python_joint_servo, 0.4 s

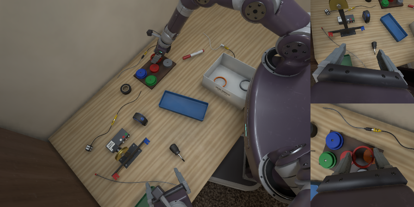R joints 21 62 17 74 96 12 62, 596 -343 63, 49 3 -87, 7 -100 0, 66. L joints 44 23 26 118 75 45 16, 379 282 221, 46 -50 -73, -76 -65 -3, 94. Torso joints 794. Base. Camera 321 277 842, 23 -38 -90, -96 -26 -14
right.servo_j([0.361, 1.089, 0.295, 1.300, 1.672, 0.207, 1.087])
right.gripper.move(0.066)
left.servo_j([0.764, 0.401, 0.451, 2.065, 1.312, 0.783, 0.275])
left.gripper.move(0.094)
torso.move(0.794)
base.move(0.000, 0.000, 0.000)

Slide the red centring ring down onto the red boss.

right.servo_j([0.234, 0.949, 0.584, 1.164, 1.971, 0.127, 0.953])
right.gripper.move(0.056)
